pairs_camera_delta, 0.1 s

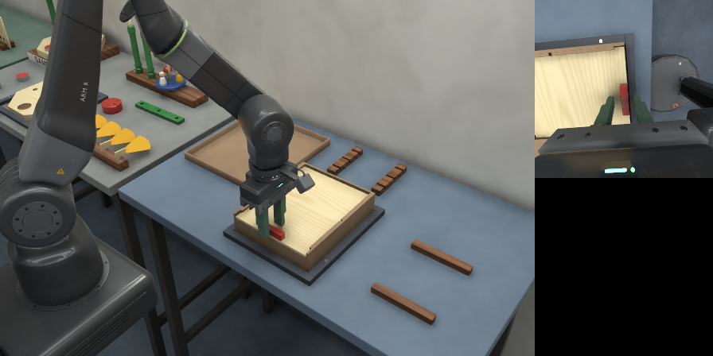R 8 90 1053, 4 80 60, -65 47 -59, 34. Base. Camera 768, -4 -80 -59

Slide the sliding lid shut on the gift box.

position x=-2 y=-22 z=-17 | base forward=+0 left=+0 turn_left=+0.0
